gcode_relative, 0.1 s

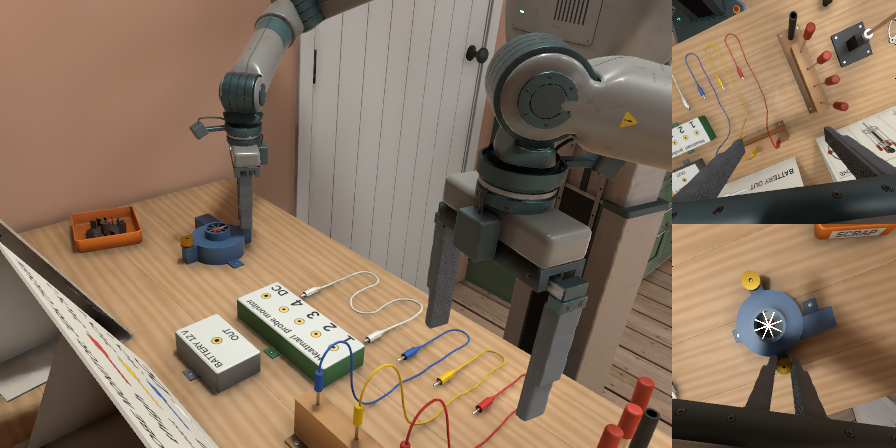R 583 -262 854, 0 0 -100, -23 -97 0, 23. L 579 428 1036, 0 0 -100, 0 100 0, 128. Base. Camera 915 746 1396, -42 -78 -46, -89 45 5

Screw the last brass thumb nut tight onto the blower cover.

T1 G91 G1 X0.5 Y0.7 Z-0.1 A0.0 B0.0 C-12.3 S0.0
